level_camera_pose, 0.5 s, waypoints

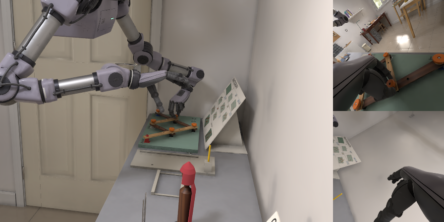R 44 344 1202, 71 71 0, 65 -64 41, 96, tips 15 -12 123, 26 105 124, 5 106 125, -16 106 122, -40 102 103. L 85 625 1850, 1 100 -1, 69 0 72, 19, tips 15 -29 125, 22 -64 125, 5 -62 124, -12 -43 56, -28 -40 51. Base. Camera 690, 2 31 95, 100 -6 0
R511586551571571500565436541096t500500500i500500500m500500500r500500500l500500500 L521656712501600499569500572019t500500500i500500500m500500500r500500500l500500500 B500500500

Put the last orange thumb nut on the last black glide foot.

R511586550570571499565436540096 L521656712499600500581501558004t500489497i500505499m500504499l500501500
